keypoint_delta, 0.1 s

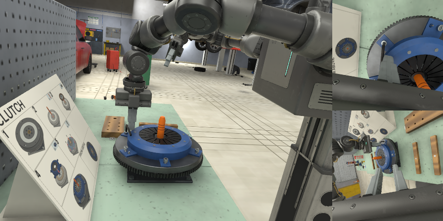R 17 87 1066, -25 58 -77, -15 77 62, 24. L -83 279 706, 1 100 1, 98 -1 19, 0. Base. Camera 406, 3 29 96, 99 -12 0

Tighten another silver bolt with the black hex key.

R498500497500500501500500501 L491500493502500499494500496 B500500500
